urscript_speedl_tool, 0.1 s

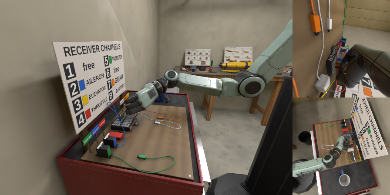R -97 294 560, -87 47 15, -20 -6 -98, 0, tips 22 42 129, 24 68 131, 8 52 81, -14 50 72. Camera 345, -1 38 92, 100 2 0

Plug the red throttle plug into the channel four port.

speedl(in_tool([0.001, 0.001, 0.024, 0.00, 0.00, 0.00]), a=5)
rq_move(255)
set_thumb([0.000, 0.035, -0.015])
set_index([0.005, -0.030, -0.020])
set_middle([0.000, 0.000, 0.000])
set_ring([0.000, 0.005, -0.009])
